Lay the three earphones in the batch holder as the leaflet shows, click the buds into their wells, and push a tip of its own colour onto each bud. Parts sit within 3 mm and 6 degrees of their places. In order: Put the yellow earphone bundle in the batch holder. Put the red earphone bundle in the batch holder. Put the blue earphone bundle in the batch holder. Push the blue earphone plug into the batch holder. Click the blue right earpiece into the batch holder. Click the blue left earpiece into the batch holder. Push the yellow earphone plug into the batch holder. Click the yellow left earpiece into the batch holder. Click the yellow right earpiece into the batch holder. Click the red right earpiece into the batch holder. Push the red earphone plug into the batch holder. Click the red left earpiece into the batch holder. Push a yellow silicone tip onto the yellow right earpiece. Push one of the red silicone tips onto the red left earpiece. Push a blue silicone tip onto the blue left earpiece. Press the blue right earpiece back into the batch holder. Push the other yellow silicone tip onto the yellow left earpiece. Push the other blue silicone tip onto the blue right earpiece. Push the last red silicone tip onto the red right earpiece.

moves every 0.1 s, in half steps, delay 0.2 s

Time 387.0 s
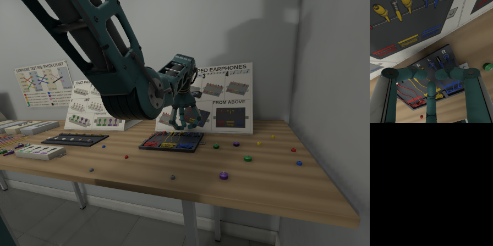C517 R494553403500600500521500402019t500482637i515509637m485509636e476507325

hold
R503496495500476500500
R504494493500452500500
R506492492500442500500
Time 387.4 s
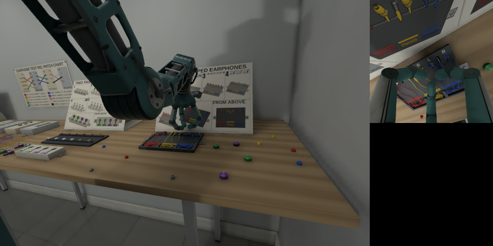C517 R494553403500600500522500402019t500482637i515509637m485509636e476507325

R506494492500446500500
R505494495500456500500
R503494495500466502500
R501496498500482502500
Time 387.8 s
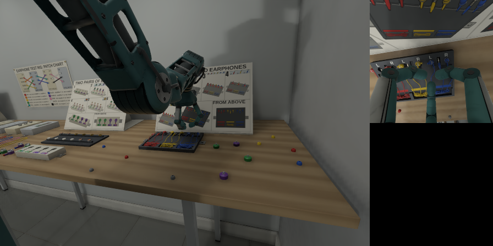C517 R496552402500600501558500418019t500482637i515509637m485509636e479506327

hold
R500500500498500500500
hold
hold
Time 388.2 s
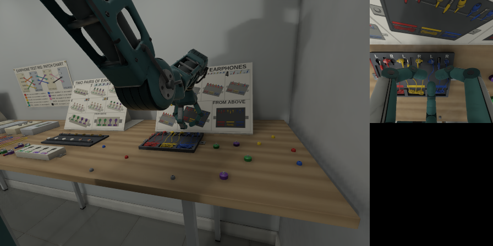C517 R496551401500600501567501425019t500482637i515509637m485509636e481504328

hold
R505514513500530500500
R510528524500554500500
R507540521500548500500
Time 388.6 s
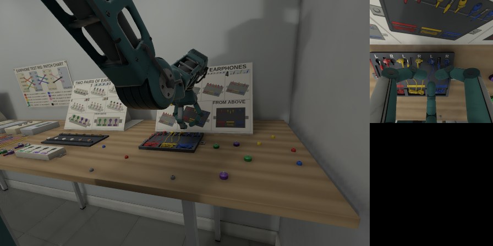C517 R496552402500600500561500421019t500482637i515509637m484509636e481504329

R503540512502528500500
R501532504501512498500
R502520501
R502510501
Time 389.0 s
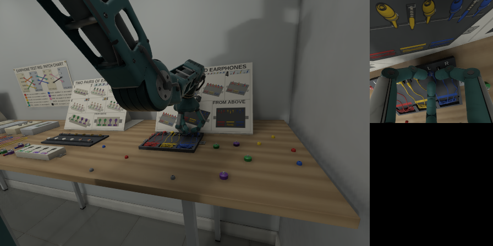C517 R497559405499600500541500409019t500482637i515509637m484509636e479505328

hold
R500506498
Ri501501501
hold
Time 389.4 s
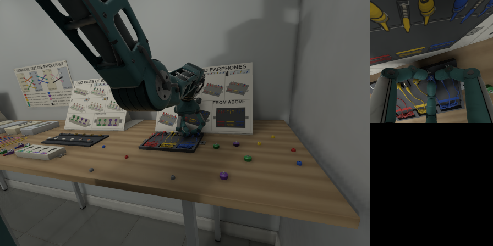C517 R498561406501600501540500408019t500482636i515508636m484509636e479505328

hold
hold
Rt500505500i496498500m504498500
hold
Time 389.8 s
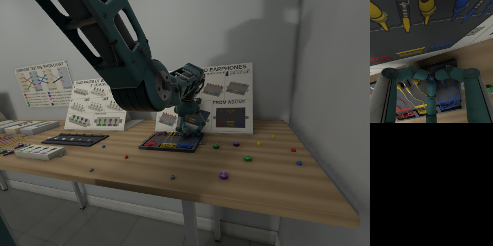C517 R498561406501600501540500408019t500482636i515509636m485509636e479505328

Rm504498500
Rt500504500i496498500m504498500
Rt500502500i496498500m504498500
Rt500499500i496498500m499500500
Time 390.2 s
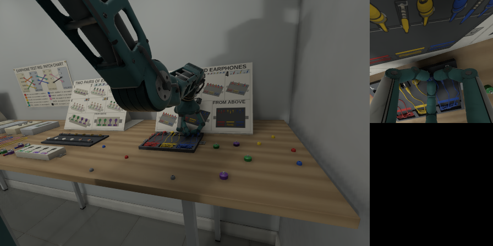C517 R498561406501600501540500408011t500487636i512507636m488507636e479505328

Ri495497500
hold
Rt500502499i499499498m503499499
R497504497t500503499i497499497m505497498
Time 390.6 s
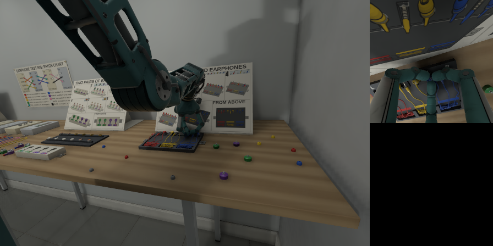C517 R498561406501600501540500409009t500486636i509505637m488507636e479505328

Rt500503499
hold
hold
hold
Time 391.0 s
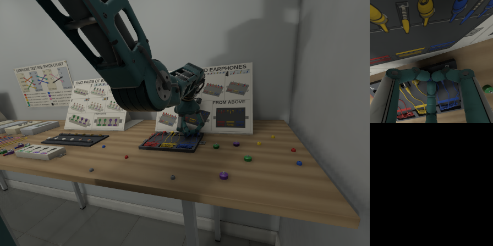C517 R498561406501600501540500409007t500488636i509505636m488507636e479505328

R495494497499510502500
R493486498499520502500
R487488499500524502500
R486496502502522500500t500501499i498499498m503498498
R490504501500516500500
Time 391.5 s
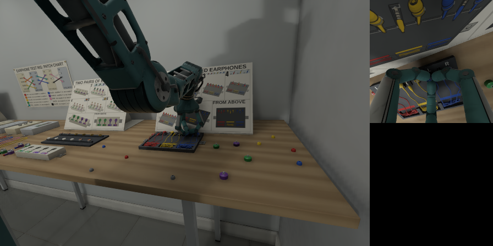C517 R497559406500600500532500405007t500488636i509505636m488507637e478505328

R496506501
hold
R500502500
hold
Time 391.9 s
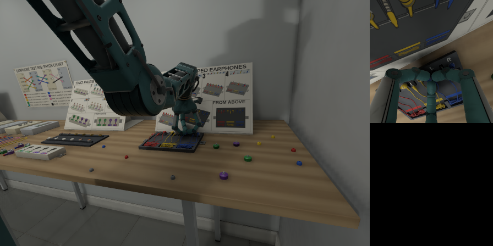C517 R495560406500600500523500403008t500488636i509505636m488507636e476506327

hold
hold
Ri499499499m502499499
Rt500500501i500500501m501500500
Rt500499500i501501500m499501500
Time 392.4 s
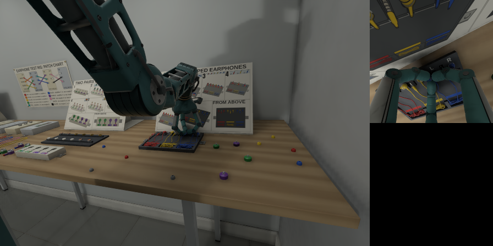C517 R495560406500600500523500403008t500488636i509505636m488507636e476506327

Rt500498500i502501500m498501500
Rt500497500i503502500m497501500
Rt500497500
Ri503502500
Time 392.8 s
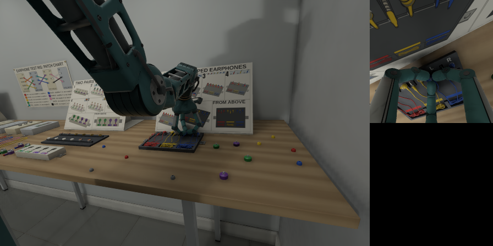C517 R495560406500600500523500403010t500486636i510506636m487507636e476506327

hold
hold
hold
hold
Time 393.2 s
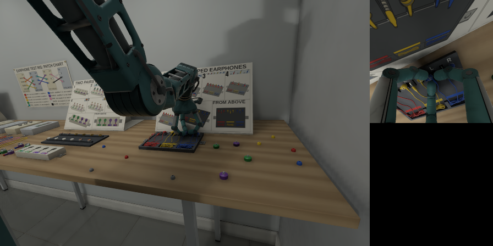C517 R495560406500600500523500403016t500484636i513508636m486508637e476506327

hold
hold
R500492500
R500484500
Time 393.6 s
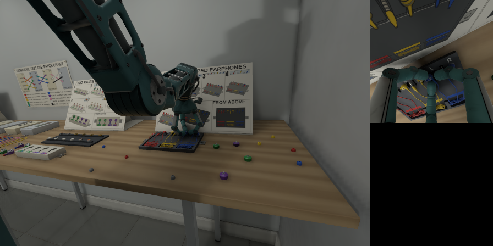C517 R495560406500600500523500403016t500484636i514508636m485508637e476506327

R500486500
hold
hold
hold
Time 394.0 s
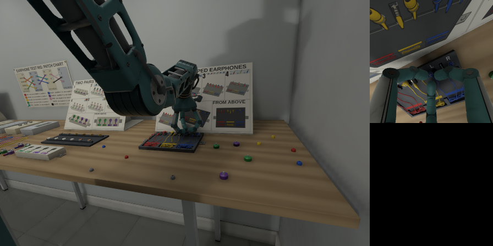C517 R495558406500600500523501403016t500484636i514508636m485508637e476506327

R497484497t500505500i496498500m505497500
R492472494
R487476491t500501500i499499499m502499499
R484488487t500502499i496498498m503498497
R489496490t500500499i499499500m501499499
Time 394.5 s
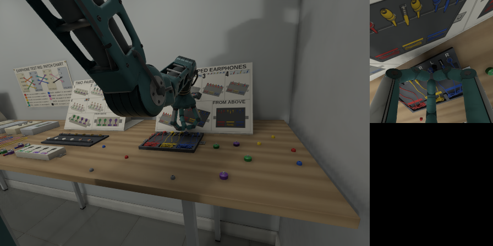C517 R494554405500600501523501403008t500488636i511506636m489506637e476507326

Rt500502499i497498499m504498499
Ri498499499m503498499
hold
R500500500t500500502i502501502m498501502
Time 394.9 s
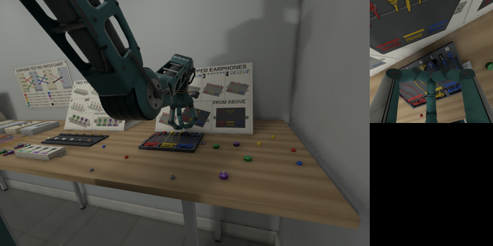C517 R492553403500600500524500403004t500488635i509505635m492505635e475508325

hold
Rt500500501
hold
Rt500498500i502501500m497502500
R499500502t500493500i506503500m494504500
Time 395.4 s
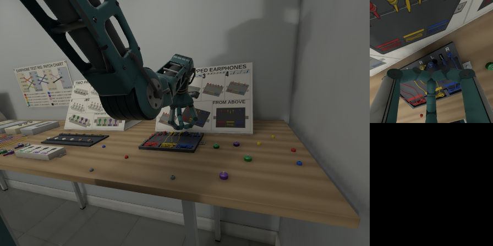C517 R492553403500600500523500403006t500489637i510506637m491505637e475508325

R497500505
Rt500496500
hold
hold
hold
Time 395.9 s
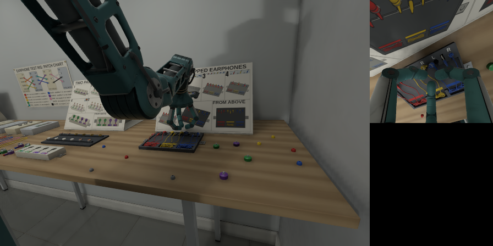C517 R492553404500600500523500403019t500482637i515509637m485509637e475507325

hold
R512508507496504483500t500506500i495497500m504497500
R520520515490506470500
R516524513492504475500t500505500m505497500
R508526506t500501499i498499498m502499498
R504520501t500502498i496498497m504498497
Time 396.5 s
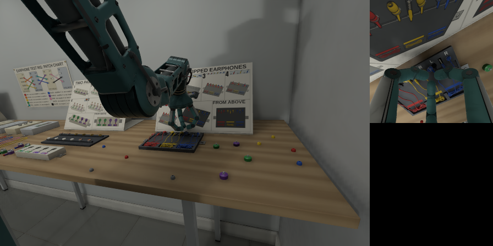C517 R495556406512599496521493402010t500487637i512507637m488507637e473506328

R502512500t500500499i498499499m501499499
R503508495t500502499i497498499m503498500
R507506494
R511506495t500503499
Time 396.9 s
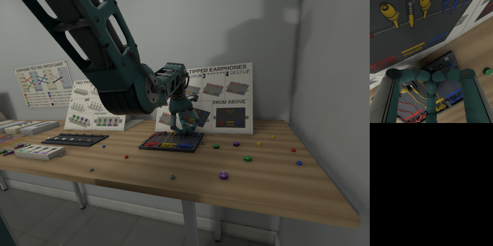C517 R495559406514599496520493402006t500488636i509505635m490506634e473506328

R511506493m502499500
R510506491
R510506491
R511506493t500502499
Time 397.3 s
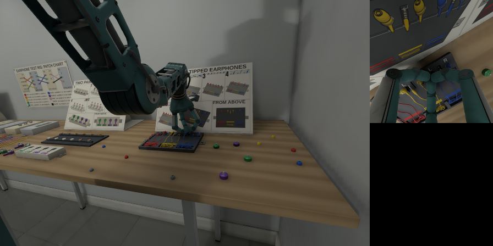C517 R497559406514599496520493402003t500488636i507504635m493504633e473506328

R508502498t500499502i502501502m498501503
R507504496m498501502
R507506496t500498502m498501502
R509508496t500498502m498501502
